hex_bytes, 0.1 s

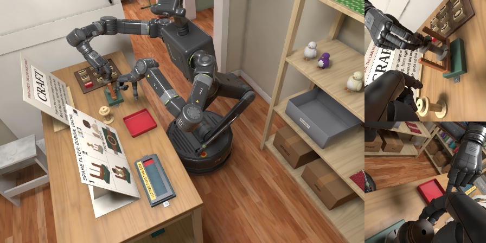R -483 858 1119, 0 100 -1, 83 0 -56, 36, tips 16 21 124, 24 73 126, 6 72 125, -10 43 56, -22 42 51. L -348 876 975, -28 93 -24, 82 10 -56, 72, tips 15 12 123, 15 -106 124, 6 -44 74, -10 -40 66, -21 -39 60. Base. Camera 1852, -6 75 66, 100 8 0

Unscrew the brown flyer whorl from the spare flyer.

800800800800800800C857FB7E180280581B808800800800800800800800800800800800800800800800415800800800800800800800800800800800800800800800800800800
